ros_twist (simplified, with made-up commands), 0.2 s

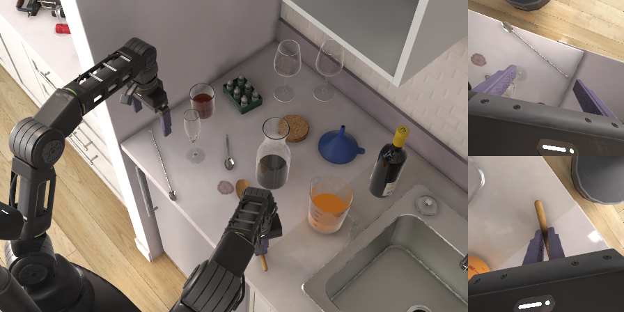R 515 -136 30, 4 -5 -100, -83 55 -6, 11. L 546 305 184, 0 0 -100, 0 100 0, 110. Camera -24 -557 1527, 40 38 -84, 69 -73 -1

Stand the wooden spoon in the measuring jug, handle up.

right_twist: {linear: {x: 0.087, y: -0.078, z: 0.163}, angular: {x: -0.38, y: -0.16, z: 0.47}}
right_gripper: {position: 0.000}
left_twist: {linear: {x: 0.000, y: 0.000, z: 0.000}, angular: {x: 0.00, y: 0.00, z: 0.00}}
left_gripper: {position: 0.110}
